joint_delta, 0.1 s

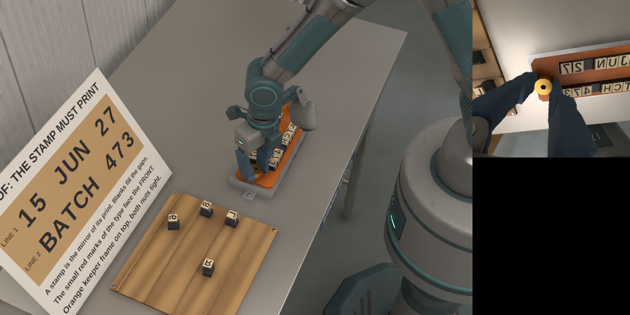R joints -1 27 122 0 31 -135, 479 5 52, 0 0 -100, -69 -72 0, 27. Torso joints 180. Base. Camera 446 913 1129, 6 -65 -76, -100 -10 0

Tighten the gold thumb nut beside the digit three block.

R500499501509500612488 B500500500
